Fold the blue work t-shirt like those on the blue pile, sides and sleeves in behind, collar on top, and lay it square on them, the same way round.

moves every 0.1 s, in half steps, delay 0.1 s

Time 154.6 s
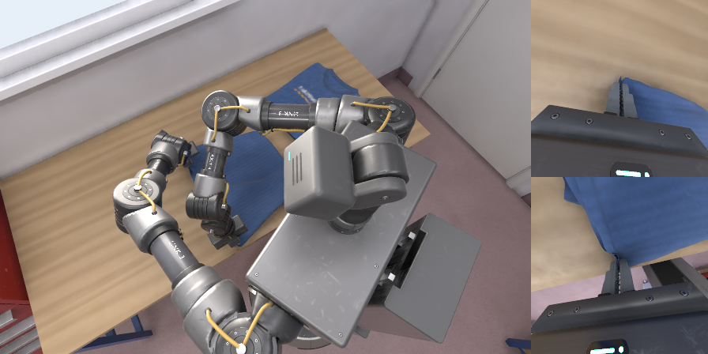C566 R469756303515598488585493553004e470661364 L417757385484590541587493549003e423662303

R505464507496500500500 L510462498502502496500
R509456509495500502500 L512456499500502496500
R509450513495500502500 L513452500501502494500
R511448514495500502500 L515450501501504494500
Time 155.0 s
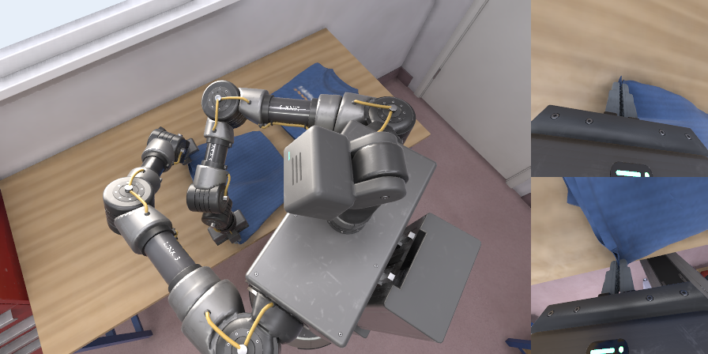C566 R470749304514598485585496552004e471656370 L419749385487590542588491548003e421656302

R509446518495502502500 L515446501502504492500
R512446517496502500500 L517446502502504492500
R513446520496500500500 L516444503502502492500
R514446518494500499500 L520446505502504492500
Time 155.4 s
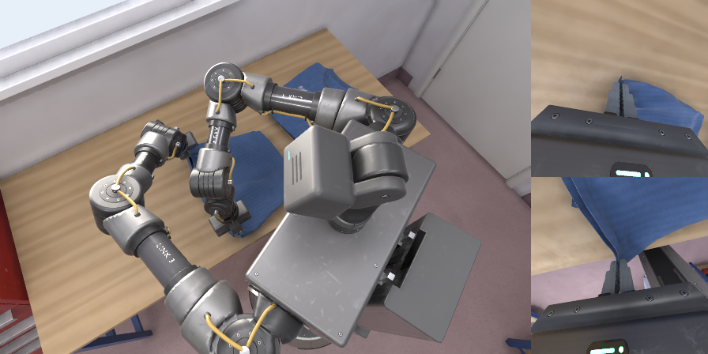C566 R472738308513597482586498551004e473649377 L422739385492590543588486545003e418650300

R515448520493500501500 L519446507500504491500
R515448520493502501500e519460543 L522448506500504491500
R515450523 L521448508502504492500
R517450524496500500500 L523450507502504492500
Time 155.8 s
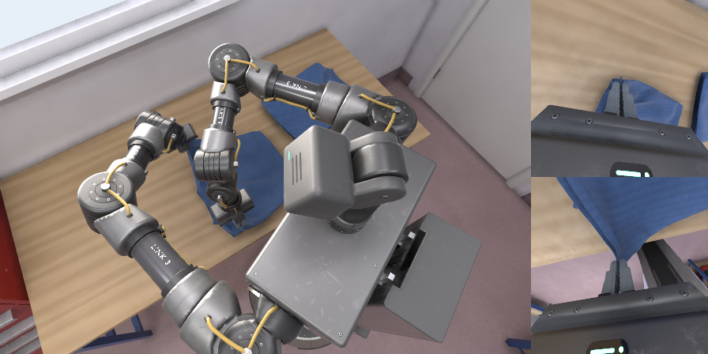C566 R475729311512597478586501551004e476644384 L425730386497590543588481544003e417645299

R519452525493500501500 L525452508500504491500
R521452526493502501500 L527452509500502491500
R524454527493502501500 L530454512500502491500
R526454528493502501500 L532454511501504489500
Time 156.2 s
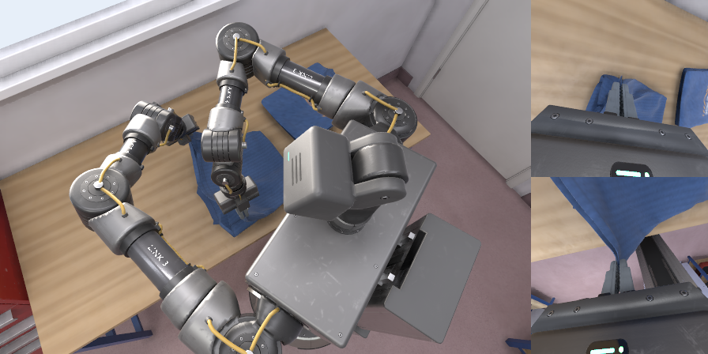C566 R478720316511596474586504550004e481637392 L430720388503590544588476542003e418640299

R528456529493500501500 L532454511501504489500
R527456531493502501500 L532456511501504489500
R527460531493502501500 L534458512500502491500
R525464530 L532464511500502491500
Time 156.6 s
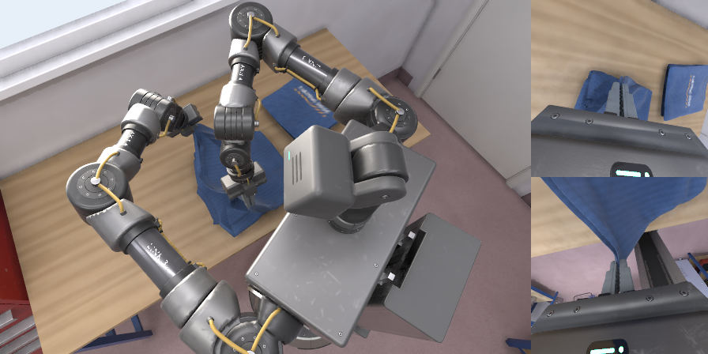C566 R484711321510595470587507549004e489631401 L436711390510589544587470540003e419635300

R524468527496500500500 L531468510499502493500
R521474521496500500500 L523474507499502493500
R517480515 L520480505
R512486512497500501500 L515486505500502496500
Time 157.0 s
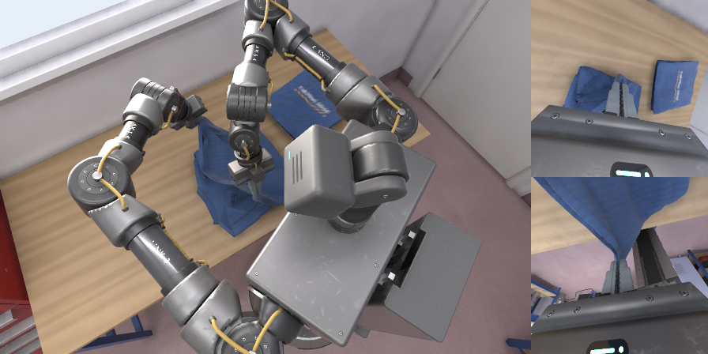C566 R489704327509594466587509548004e498627410 L442704392516589544586466539003e421632302

R507492508 L511490505
R505496504
L502498501
hold
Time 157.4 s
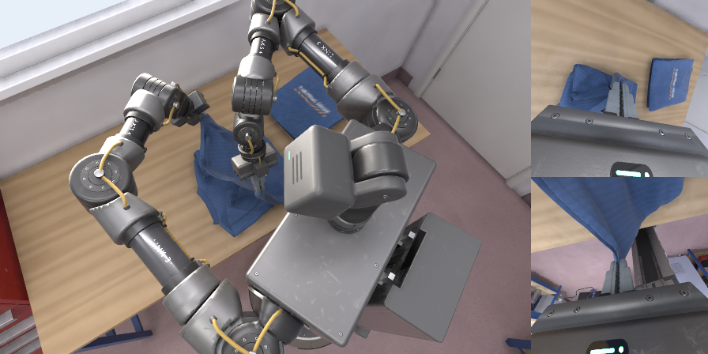C566 R490703329509593465587510548004e500627412 L444703393517588543585465538003e422632302

hold
hold
hold
hold
hold
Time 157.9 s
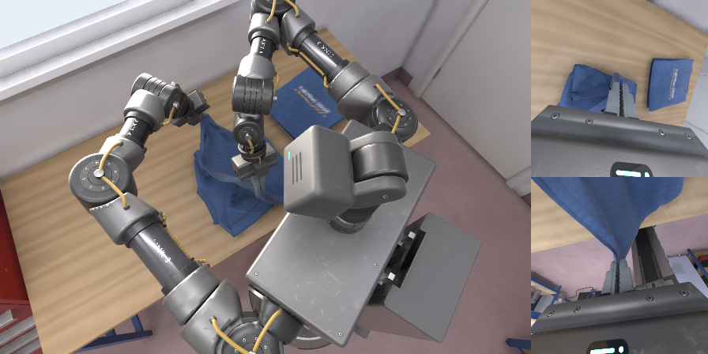C566 R490703329509593465587510548004e500627412 L444703393517588543585465538003e422632302

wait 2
L498500499
R498500499 L497500496 B500500499
B500500497
R499500497 L497498496 B500500495
R499500497 L497498496 B500500493
R497500496500498500500 L495500496500498500500e494492490 B500500492
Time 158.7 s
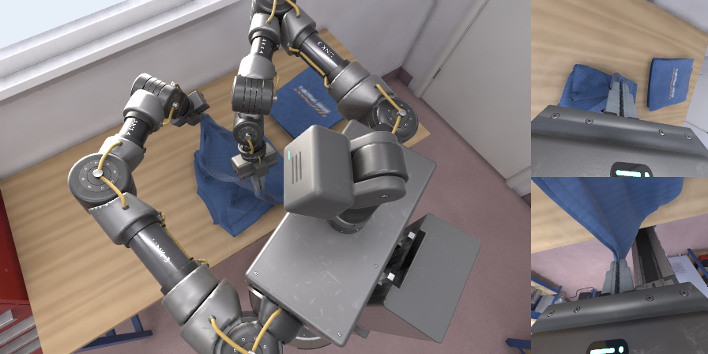C566 R490703329508593465587510548004e501627412 L445703393518588543586465537003e422632303

R495498496 L493500492 B500500490
R495498496500496500500 L487500489500496500500 B500500489
R495500493499496502500 L484498488 B500500488
R493500492499494502500 L481500484500494500500 B500500487
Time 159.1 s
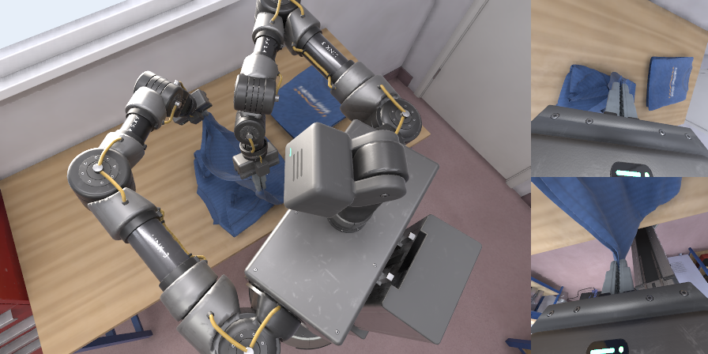C566 R491702330508593465588510547004e504627412 L446703395518588543586465536003e421631305

R491500491500494500500 L480500481500494500500 B500500485
R489500490500494500500 L478500481500494500500 B500500483
R490500488500494500500 L477500480500494500500 B500500482
R488500488500494500500e486492487 L473500478500494500500 B500500482
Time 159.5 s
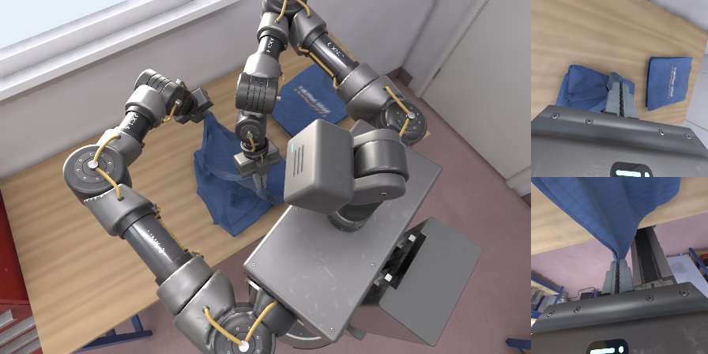C566 R492703330508593465588510546004e507627412 L447703395518588543586465536003e419631306

R486500487500494500500 L470500474500494500500 B500500481
R485500486500492500500 L468498474500492500500 B500500480
R487498485500492500500 L467498473500492500500 B500500479
R486498484500492500500 L467500473500492500500 B500500477
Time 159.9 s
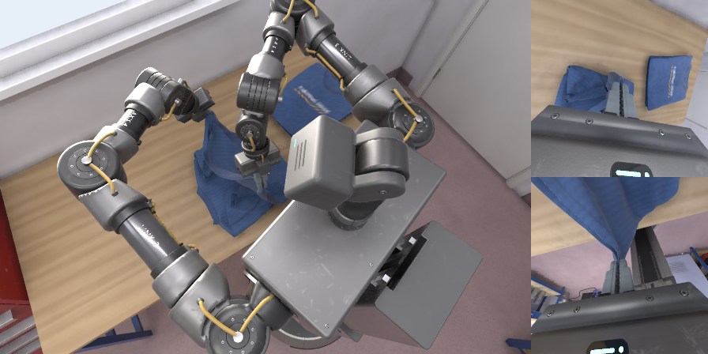C566 R492703330508593465589510545004e511626411 L448703396519588543587465535003e416631308

R485500486499492502500 L466500470500492500500 B500500477
R483500485499490502500 L464500469500490500500 B500500477
R484500483500490500500 L460500467500490500500 B500500476
R482500482500490500500 L458500466500490500500 B500500475
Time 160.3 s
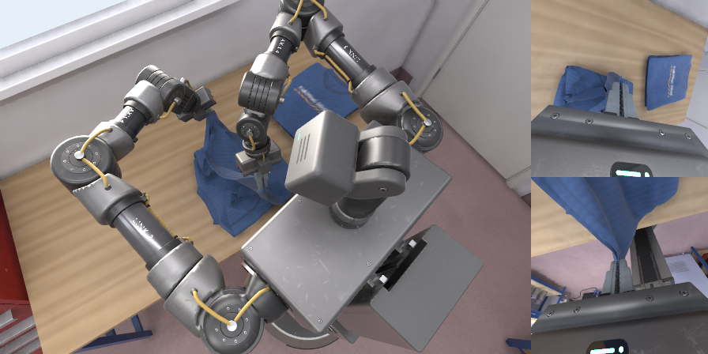C566 R492703331507593465589510544004e516626409 L449703397519588543587465534003e412631311

R482500482500490500500 L458500466500490500500 B500500476
R482500482500490500500 L458500466500490500500 B500500475
R483500481500490500500 L458500466498490499500 B500500475
R482500482500490500500 L458498466498490499500 B500500475
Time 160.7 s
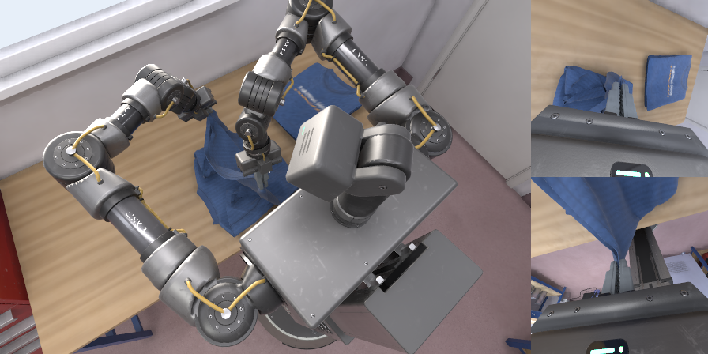C566 R493703331507593465589510544004e522625406 L450703397519588543587465534003e407631315

R482500482500490500500 L457498466500490500500 B500500476
R482498482500490500500 L458500464500490500500 B500500476
R480498481499490502500 L458500464500490500500e467494457 B500500476
R480500481499490502500 L457500466500488500500 B500500475
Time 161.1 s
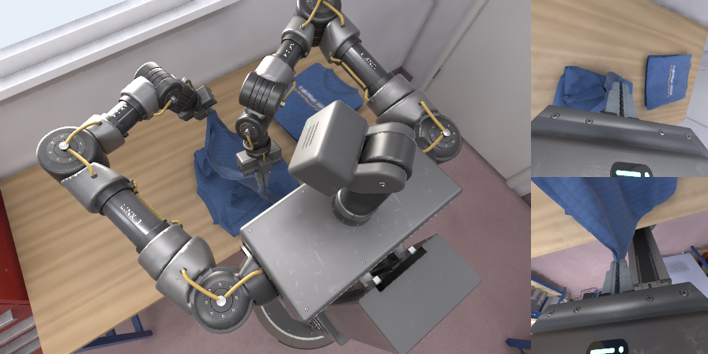C566 R493703331507593465589510544004e526625403 L450703397519588542587465534003e403631317

R482500482500490500500 L458498466500490500500 B500500476
R484500483500490500500 L460500467500490500500 B500500477
R482498482500490500500 L458500466500490500500 B500500478
R482500482500490500500 L458500466500490500500 B500500479
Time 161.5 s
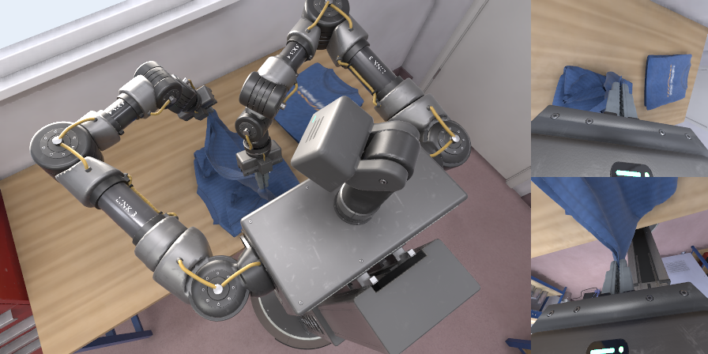C566 R493703331507593464590510543004e530625400 L450703397519588543587465534003e400630319

R484500483500490500500 L460500467500490500500 B500500480
R484500483500490500500 L464500469500490500500 B500500481
R485500486499490502500 L465500472500492500500 B500500482
R485500486499492502500 L467500473500492500500 B500500483
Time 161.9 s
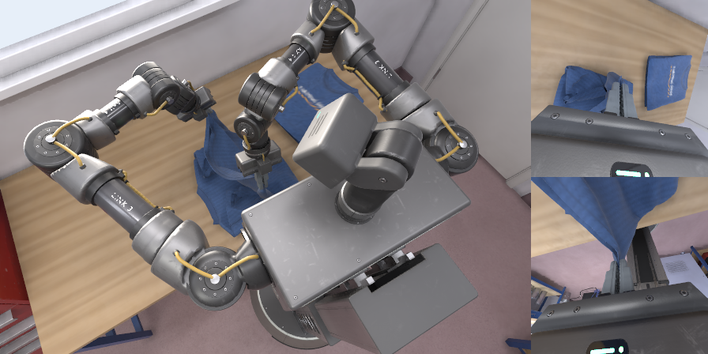C566 R492703331507593465589510544004e532624397 L449703397519588543587465534003e397631320

R486500487500492500500 L468500474500492500500 B500500483
R488500488500492500500 L472500475500492500500 B500500485
R488500488500494500500 L471500477500494500500 B500500486
R488498488500494500500 L473500478500494500500 B500500488
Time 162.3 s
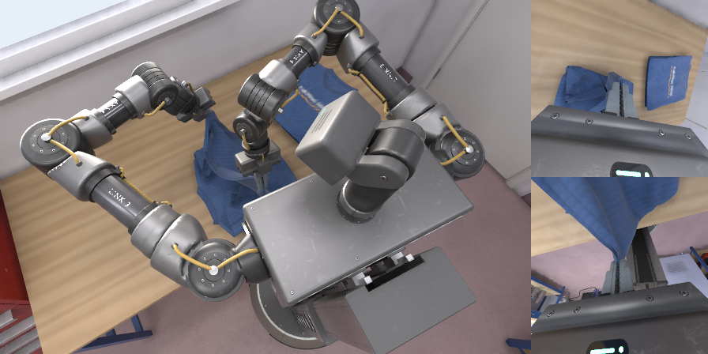C566 R492703331507593464589510545004e534624394 L448703396519588543587465535003e395631321

R490498488502494501500 L474498481498494499500e485492475 B500500490
R491500491500494500500 L478498481500494500500 B500500491
R491500491500496500500 L481498484500496500500 B500500492
R493500492500496500500 L486500487500496500500 B500500494
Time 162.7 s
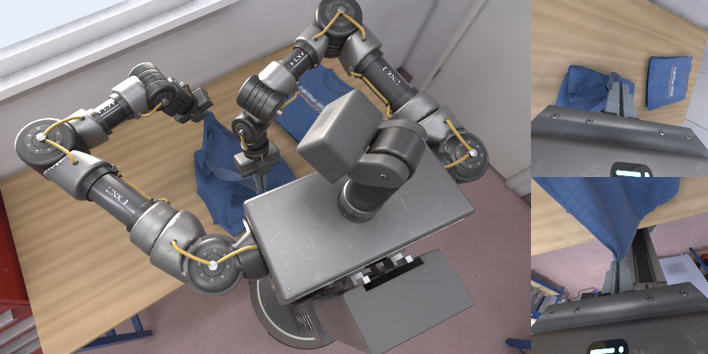C566 R491703330508593465588510546004e534623392 L447703395518588543586465536003e394630321

R495500493 L487500489 B500500496
R495500496500498500500 L489500490500496500500 B500500497
R497500496500498500500 L491500491
R497500496 L494500495
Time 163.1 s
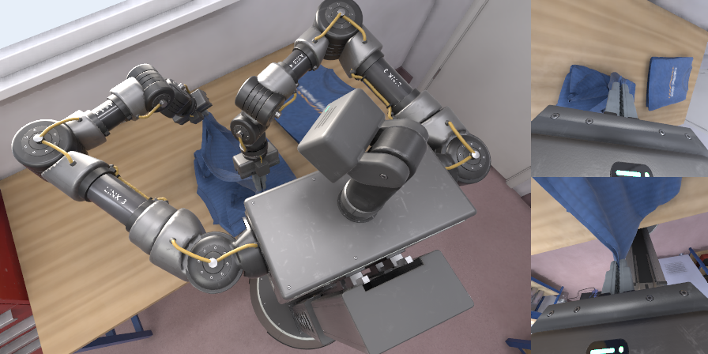C566 R491703329508593465588510546004e534623391 L446703394518588543586465537003e392631320

R497500496499498502500 L494500495
hold
hold
hold
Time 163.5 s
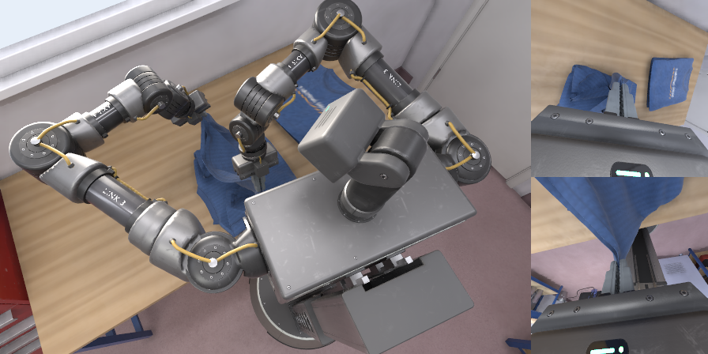C566 R490703329508593465587510547004e534623390 L445703393518588543586465537003e392631319

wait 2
R504498502 L505496503
R508494506 L510494507
R516488512 L519490511499500502500
R524484519 L527486518
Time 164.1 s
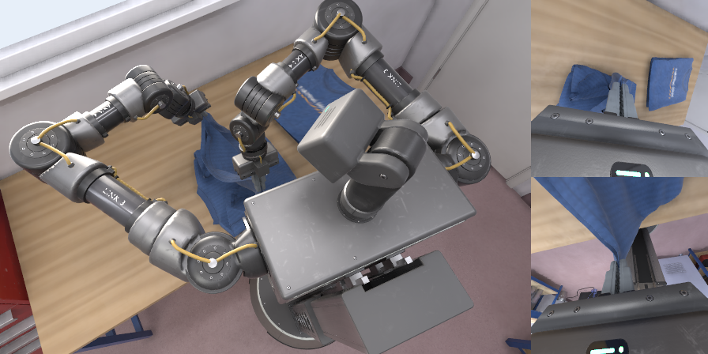C566 R491702330508593465587510547004e535623392 L446702394518588543586465537003e393630321

R532482525 L538482523499498502500
R541480531499500502500 L544478528498498504500
R547476536 L551476532496498503500
R552474539 L558474537496498503500
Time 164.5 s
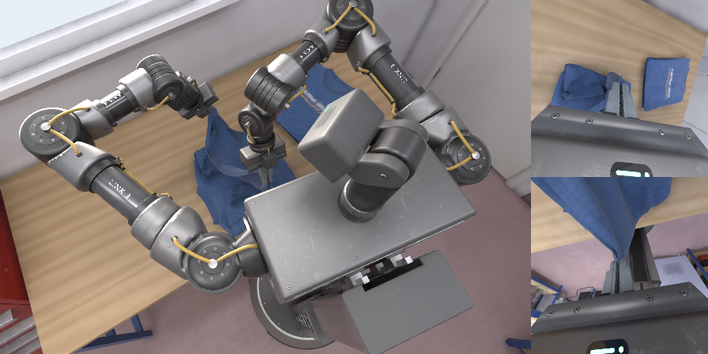C566 R498698335507593465587511547004e544620397 L453699399516589542586467538003e400626329

R557476539 L559476538498498504500
R557480539 L559476538497498505500
R557482539499500502500 L560480536
R558484537 L560482536498498504500e568472548
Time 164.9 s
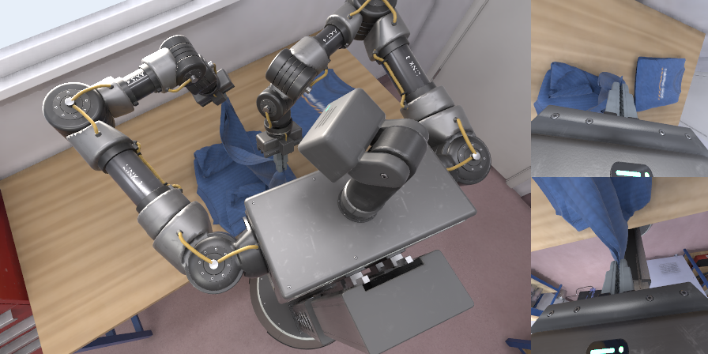C566 R508694342507593465587512547004e557618403 L464694406513591540587470540003e412622340

R560488536 L559488538498498504500
R560492536 L559490538497498505500
R559496533499500502500e574496521 L559494538
R560498531e577498520 L558496537498498504500
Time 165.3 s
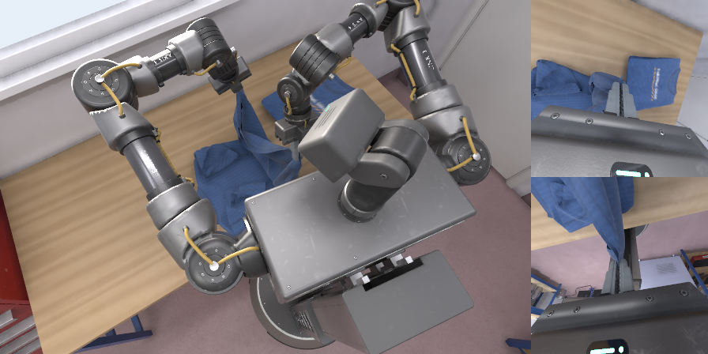C566 R519692349506593464587513547004e567617406 L475692412510591539587472542003e422619346

R562500532497502501500e580498514 L558498537500498504500
R562502532496502503500e584506514 L558500537500498504500
R564504533 L559502538502498505500
R565506531498500504500 L559502538502498505500
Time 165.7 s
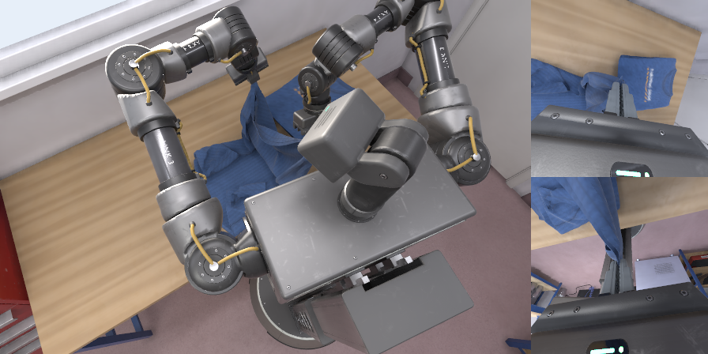C566 R532692356504593463588515546004e587618410 L487692421507592538587475543003e439618355

R563510531498500504500 L556504536502498505500
R561512530498502504500 L554504535502498505500
R558512528 L551506532
R552512525499502502500 L546506529500500504500
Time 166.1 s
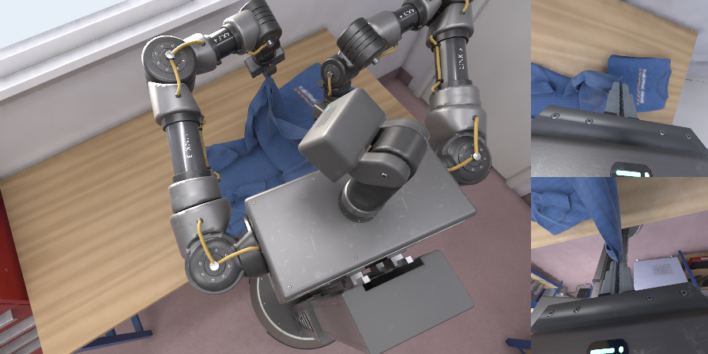C566 R544694362501592461588518545004e603621411 L498693428503592539587478544003e454619360

R543512521 L537506525501500503500
R534510517499500502500 L531504519501500503500
R523508511 L520504514
R514504507 L514502509
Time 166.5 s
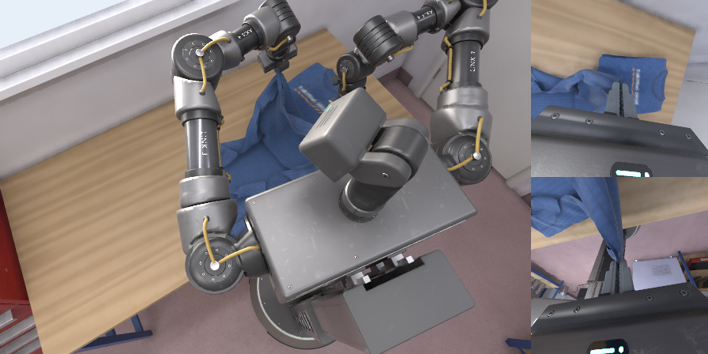C566 R552696366500592461587519544004e613623410 L506694432501592539588480544003e464620362

R507502503
L502500501
hold
hold
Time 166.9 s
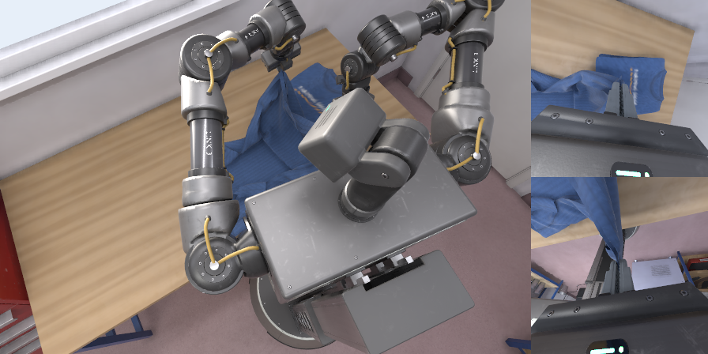C566 R554697366500592461587519545004e614624410 L507694433501592539588480544003e465621362

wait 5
L498500499 B500500499
R498500499 L498500499499498502500 B500500498
L497500496 B501500496
R497500496 L495498496 B501500495
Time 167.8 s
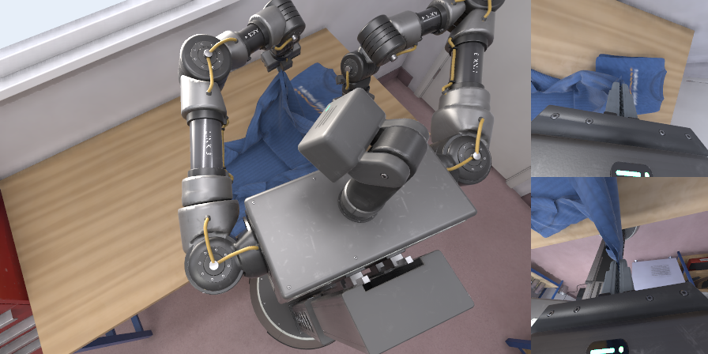C566 R554697366500592461588519544004e614624410 L507694433501592539588481544003e466621363

L494498495 B502500493
R495500497499498502500 L490498493500498500500 B502500491
R493500497499496502500 L486500491 B503500489
R491500496500496500500 L482500491500496500500 B503500488
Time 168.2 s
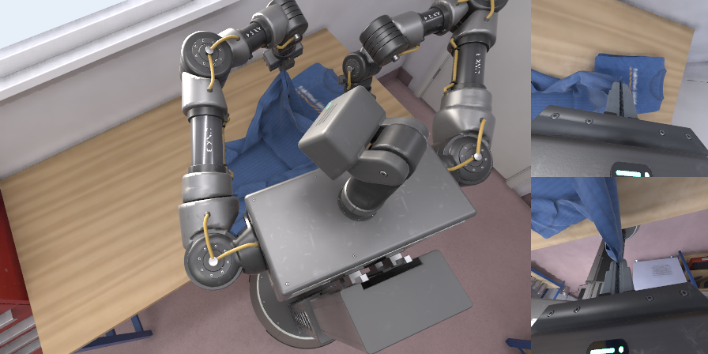C566 R555697366499592461588520543004e616624409 L509694433501592539588481543003e465620365

R489500495500496500500 L478500490500494500500 B503500486
R487500496500496500500 L476500486500494500500 B503500485
R485498495500494500500 L472500484500494500500 B504500483
R483498494500494500500 L468500482500494500500 B504500482
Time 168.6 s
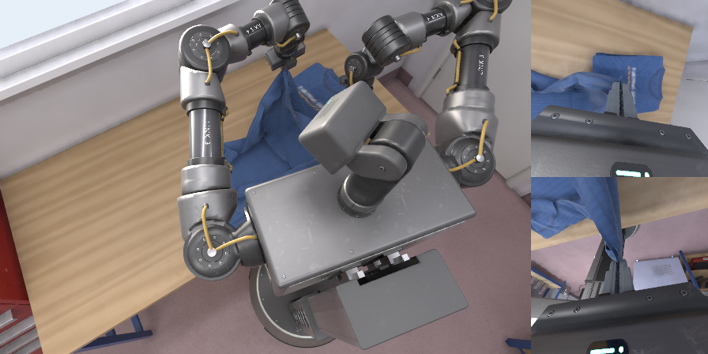C566 R556697366498592461589520542004e617624408 L510694434501592539588481542003e464620368

R483500494500492500500 L464500483500494500500 B504500481
R480500495500492500500e471492504 L462500482500492500500 B505500480
R478500494500492500500e469490505 L459498480500492500500 B505500478
R477500493500492500500 L458500482500492500500 B505500478
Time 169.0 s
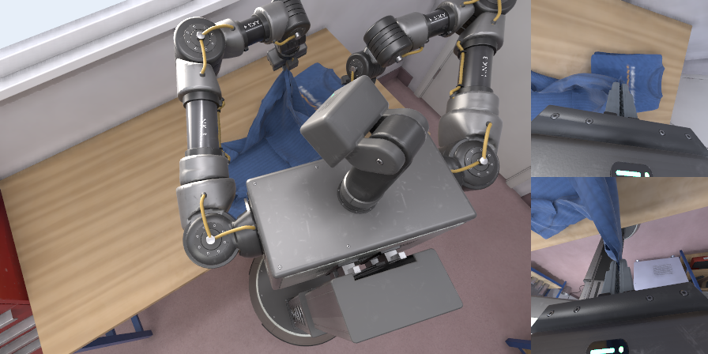C566 R557697366498592461589519541004e619622406 L512694434502592540589480541003e461619375

R477500493499492502500 L454500480500492500500 B505500477
R474500494499490502500 L452500479500490500500 B506500477
R474498494500490500500 L451500478497490501500e459488489 B506500476
R474498494500490500500 L449500477497490501500 B506500476
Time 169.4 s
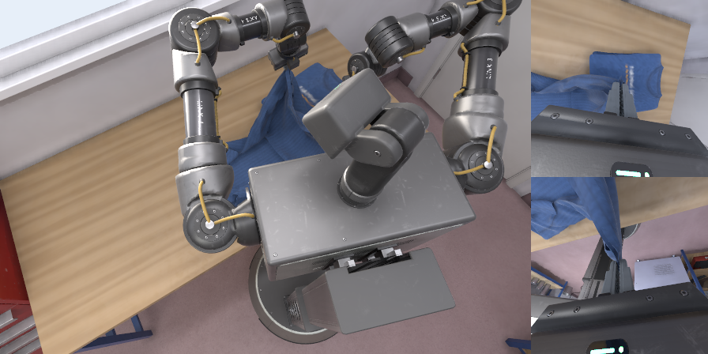C566 R557697366498592461589520541004e620622404 L513694434503592540589480540003e458618381

R472500493500490500500 L448500475499490502500 B506500475
R472500493500490500500 L450498476500488500500 B506500475
R472500493500490500500 L449500477500488500500 B505500475
R471500495500490500500 L446500478500490500500 B505500475
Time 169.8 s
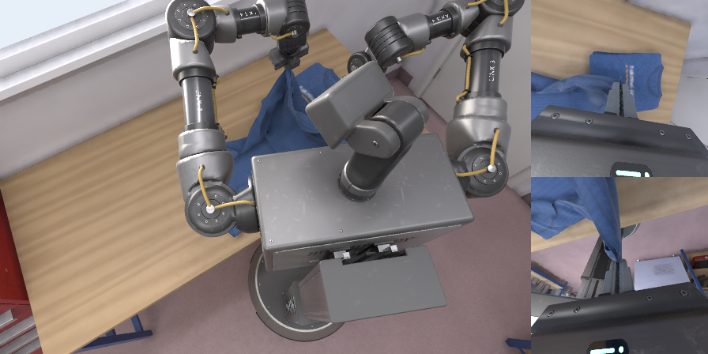C566 R557697366498592461589519540004e620621402 L513694434502592539589481540003e457617386

R472500493499490502500 L444500477500490500500 B506500476
R471500495499488502500 L445498476500490500500 B506500476
R471500495500490500500 L446500478500488500500 B505500477
R471500495500490500500 L449500477499490502500 B505500477
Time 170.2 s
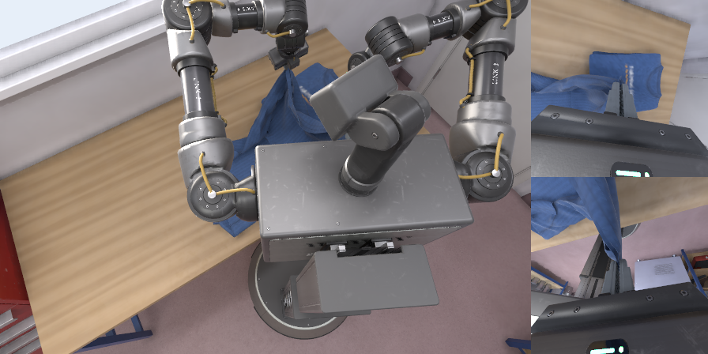C566 R557697366497592461589520540004e620621400 L513694434503592540589480540003e454617393

R474498494500490500500 L449500477499490502500 B505500478
R474498494500490500500 L451500478500490500500 B505500479
R476500495500490500500 L451500481498490499500 B505500481
R475500497500490500500 L453500482498490499500 B505500481
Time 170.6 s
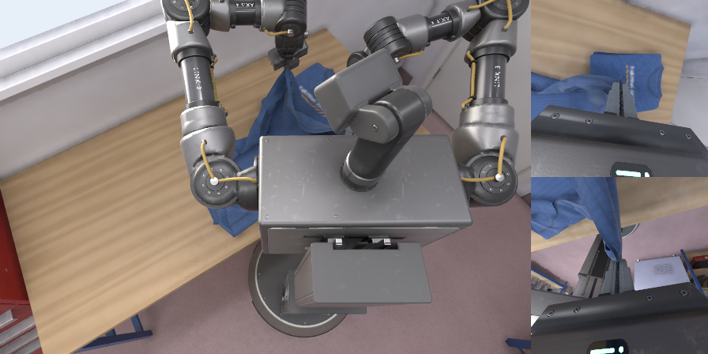C566 R557697366498592461589519541004e619620398 L512694434502592540589480541003e453617400

R477500498500492500500 L457500484499490502500 B504500483
R479500497500492500500 L461500483499492502500 B503500484
R482500496500492500500 L461498483500492500500 B503500485
R482498496499494502500 L465498485500494500500 B503500487
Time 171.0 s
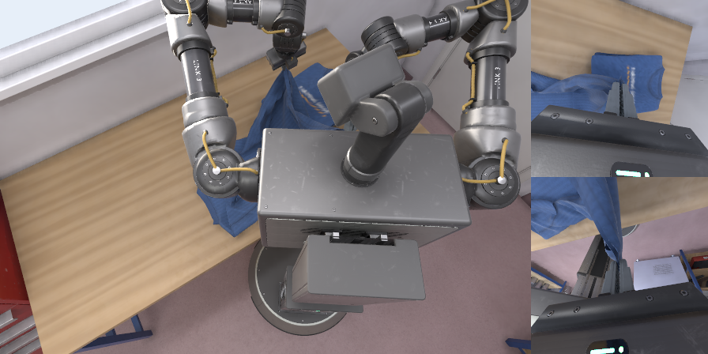C566 R556697366499592461589519542004e618620396 L511694434502592539589481542003e452616404

R483500498500494500500 L469500487500494500500e476492490 B503500489
R483500498500494500500 L469502490500494500500 B503500490
R485500499500494500500 L474500490500494500500 B502500492
R489498499 L478498491 B501500494
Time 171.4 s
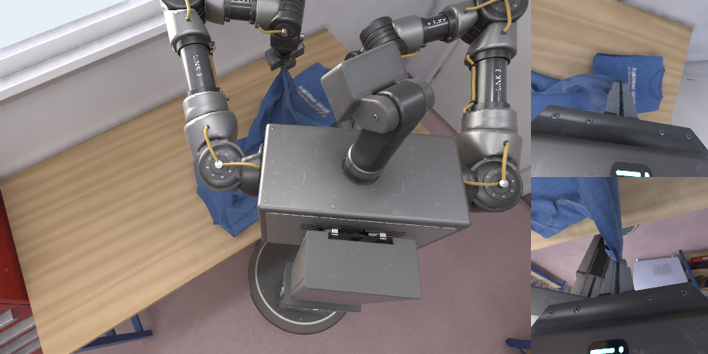C566 R555697366499592460588519542004e618620396 L509694434502592539588480542003e451615406

R491500500502496501500 L482498491499496502500 B501500495
R492500498 L485500495
R493500501500498500500 L488500497500496500500
L490500497
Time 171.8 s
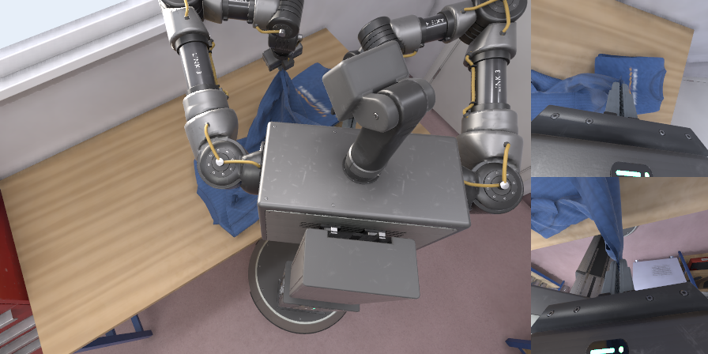C566 R554697367499592461588519544004e617619395 L508694433501592539588481543003e450615407

R496500500500498500500 L492500498
R498500499
hold
hold
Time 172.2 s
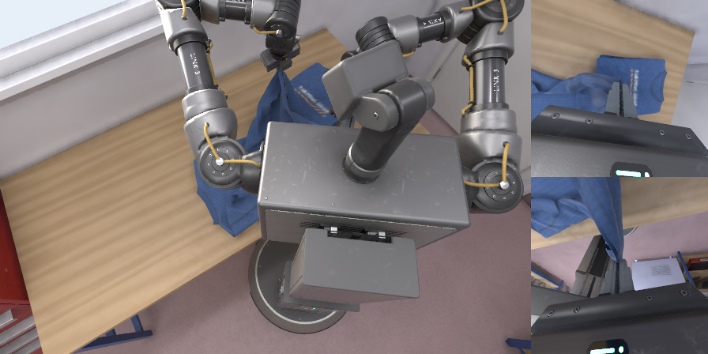C566 R553697367500592461587519545004e615619396 L506694433501592539587480544003e449615406

hold
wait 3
R504502502 L504500502
R508504502 L508502506e509492500
R515506505501500503500 L513506511e518486500
